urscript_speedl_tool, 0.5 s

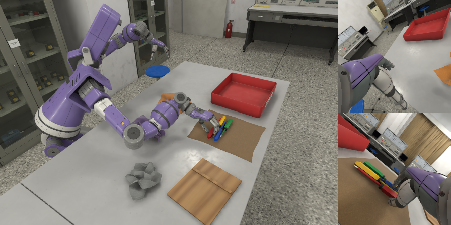R 186 718 835, 35 91 -24, 82 -42 -39, 32, tips 15 24 124, 21 71 125, 4 71 125, -12 72 121. L -84 541 1377, 0 100 0, -94 0 -35, 96, tips 15 12 123, 21 -106 124, 4 -106 125, -12 -107 122. Base. Camera 1543, -2 59 81, 100 4 0

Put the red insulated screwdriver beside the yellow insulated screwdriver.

speedl(in_tool([0.000, 0.001, -0.031, 0.00, 0.00, 0.00]), a=5) # right
rq_move(160) # right
set_thumb([-0.002, -0.002, 0.001]) # right
set_index([0.000, 0.000, 0.000]) # right
set_middle([0.000, 0.000, 0.000]) # right
set_ring([0.000, 0.000, 0.000]) # right
speedl(in_tool([0.000, 0.000, 0.000, 0.00, 0.00, 0.00]), a=5) # left
rq_move(0) # left
set_thumb([0.000, 0.000, 0.000]) # left
set_index([0.000, 0.000, 0.000]) # left
set_middle([0.000, 0.000, 0.000]) # left
set_ring([0.000, 0.000, 0.000]) # left
set_base([0.000, 0.000, 0.000])
